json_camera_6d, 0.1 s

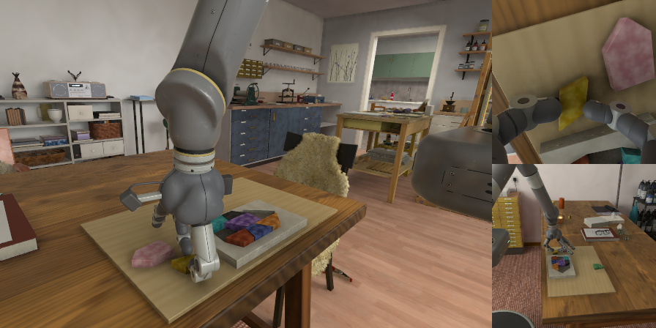R -95 165 465, -10 92 37, -48 -37 80, 22, tips 0 -25 157, 30 120 161, 0 20 160, -30 117 164. Camera 1070, 4 -96 -27
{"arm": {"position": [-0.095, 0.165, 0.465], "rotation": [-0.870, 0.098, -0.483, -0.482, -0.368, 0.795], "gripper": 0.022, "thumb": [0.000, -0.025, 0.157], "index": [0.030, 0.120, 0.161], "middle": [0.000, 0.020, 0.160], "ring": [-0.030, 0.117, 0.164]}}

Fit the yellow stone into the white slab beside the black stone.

{"arm": {"position": [-0.095, 0.165, 0.465], "rotation": [-0.870, 0.098, -0.483, -0.482, -0.368, 0.795], "gripper": 0.007, "thumb": [0.000, -0.022, 0.156], "index": [0.030, 0.112, 0.167], "middle": [0.000, 0.015, 0.158], "ring": [-0.030, 0.113, 0.167]}}
